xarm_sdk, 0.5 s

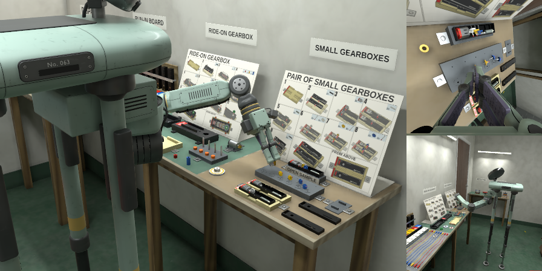R 675 -45 69, -1 -60 -80, -25 -77 59, 1. Base. Camera -261 -836 628, 59 71 -37, 77 -64 -1
arm.set_servo_cartesian([675.4, -44.6, 68.7, 143.6, -8.2, -11.7])
arm.set_gripper_position(9)
base.move(0.0, 0.0, 0.0)

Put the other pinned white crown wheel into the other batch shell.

arm.set_servo_cartesian([632.8, -75.1, 75.7, 166.1, -13.0, -46.7])
arm.set_gripper_position(3)
base.move(0.0, -0.2, 0.0)
